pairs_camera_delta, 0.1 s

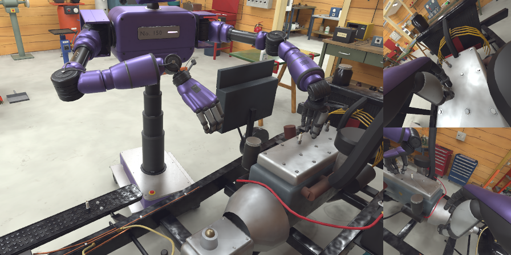R 91 -28 1450, 20 75 63, 69 34 -64, 66, tips 26 36 218, 37 128 220, 7 128 219, -22 129 212, -48 132 191. L 698 31 1654, -4 88 47, -50 39 -77, 17, tips 27 -61 218, 37 -102 218, 7 -104 219, -22 -101 213, -48 -105 191. Camera 1677, 5 -88 -47

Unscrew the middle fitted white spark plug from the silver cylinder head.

R: position x=+0 y=+0 z=+0 rotation rx=-0.1 ry=+0.0 rz=+0.0 grip=+1 thumb thumb_x=+0 thumb_y=-1 thumb_z=+0 index index_x=+0 index_y=-1 index_z=+0 middle middle_x=+0 middle_y=+0 middle_z=+0 little little_x=+0 little_y=+0 little_z=+0 | L: position x=-1 y=+0 z=-2 rotation rx=-0.7 ry=+13.3 rz=+8.0 grip=+10 thumb thumb_x=-1 thumb_y=+5 thumb_z=+0 index index_x=+0 index_y=-4 index_z=+1 middle middle_x=+0 middle_y=-4 middle_z=+0 ring ring_x=+0 ring_y=-7 ring_z=+0 little little_x=+0 little_y=-7 little_z=+0
